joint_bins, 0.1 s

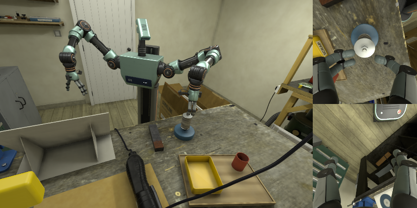R joints -9 140 119 -48 59 112, 411 -361 146, 0 0 -100, 0 100 0, 126, tips 0 -75 146, 12 74 147, -12 74 147. L joints 0 120 110 -62 80 -153, 408 448 175, 0 0 -100, -99 -16 0, 40, tips 0 29 130, 12 -28 131, -12 -28 131. Torso joints 639. Base. Camera 1131 443 636, -82 -23 -52, -30 95 6

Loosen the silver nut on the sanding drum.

128 128 128 128 128 128 255 128 128 128 128 128 128 128 128 128 127 128 128 128 127 128 80 128 127 128 128 128 128 128 128 128 128 128 128 128
